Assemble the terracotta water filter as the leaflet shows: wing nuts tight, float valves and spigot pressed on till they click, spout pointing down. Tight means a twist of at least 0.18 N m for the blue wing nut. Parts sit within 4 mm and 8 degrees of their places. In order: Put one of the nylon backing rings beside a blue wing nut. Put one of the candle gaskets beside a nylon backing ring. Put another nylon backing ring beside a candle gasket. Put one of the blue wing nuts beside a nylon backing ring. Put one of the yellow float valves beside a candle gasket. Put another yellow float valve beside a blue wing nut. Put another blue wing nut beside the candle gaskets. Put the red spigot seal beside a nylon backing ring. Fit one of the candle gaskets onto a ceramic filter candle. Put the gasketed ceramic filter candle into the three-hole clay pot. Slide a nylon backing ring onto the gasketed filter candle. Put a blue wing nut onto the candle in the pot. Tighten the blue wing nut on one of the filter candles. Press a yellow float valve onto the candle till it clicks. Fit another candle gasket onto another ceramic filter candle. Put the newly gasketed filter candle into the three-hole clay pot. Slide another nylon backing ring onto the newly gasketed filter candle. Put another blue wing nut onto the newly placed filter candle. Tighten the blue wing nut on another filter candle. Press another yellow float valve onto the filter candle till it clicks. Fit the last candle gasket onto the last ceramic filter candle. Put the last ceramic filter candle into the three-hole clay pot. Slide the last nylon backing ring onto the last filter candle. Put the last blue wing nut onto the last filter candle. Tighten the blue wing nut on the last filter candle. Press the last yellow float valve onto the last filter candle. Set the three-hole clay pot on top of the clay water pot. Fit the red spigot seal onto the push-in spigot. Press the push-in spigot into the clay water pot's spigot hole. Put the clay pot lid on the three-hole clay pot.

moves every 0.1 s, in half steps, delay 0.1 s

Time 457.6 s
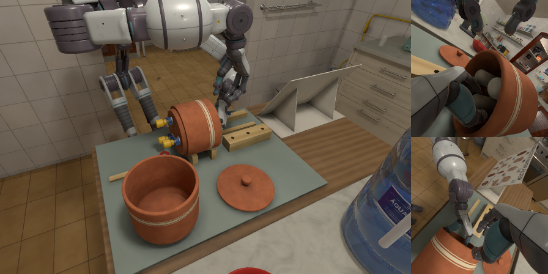C540 R518601434455585472575553541039t521529653i530587655m506589654e414542416 L494642435414537464456486589041t520472653i530412654m505410654e541630591

R508506491495466523500t500497501i500503501m500500501
R508506488495466523500
R508504488497466521500
R508504488497466521500
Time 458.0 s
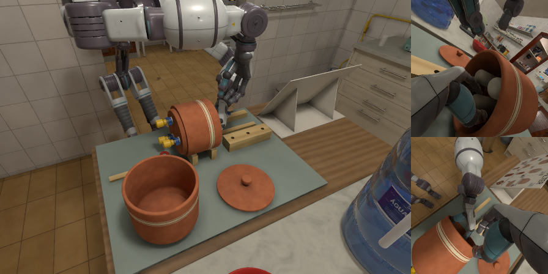C540 R519602431451577458554564555036t522530653i530586655m506587655e424542421 L494642435414537464456486589041t520472653i530412654m505410654e541630591

R508504488495468523500t500499500
R508506488495468523500e546492533
R508506488495466523500
R505502488495466523500
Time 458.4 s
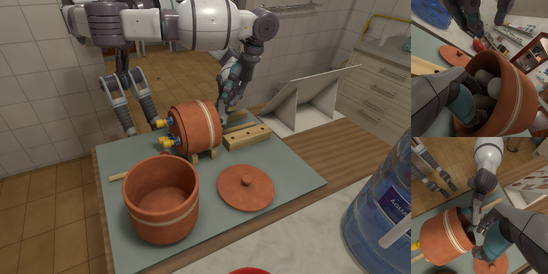C540 R521602428451568445529572563038t522529653i530587655m506587655e433542427 L494642435414537464456486589041t520472653i530412654m505410654e541630591

R505504488495466523500
R505506488497466521500
R502510491497470521500
R497516494497472519500
